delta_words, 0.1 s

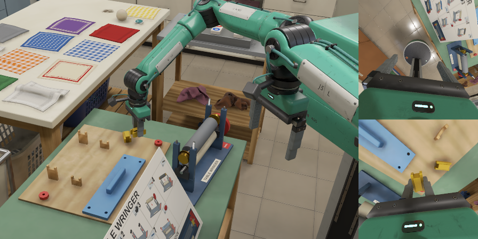R -113 891 1258, 0 100 0, -51 0 86, 27. L 216 507 708, 0 100 0, -48 0 88, 110. Base. Camera 999, 2 55 83, 100 -4 0

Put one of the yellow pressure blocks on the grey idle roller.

R right 1 up 9 tipaway 0 close 25 L right 1 tipaway 0 B500500500
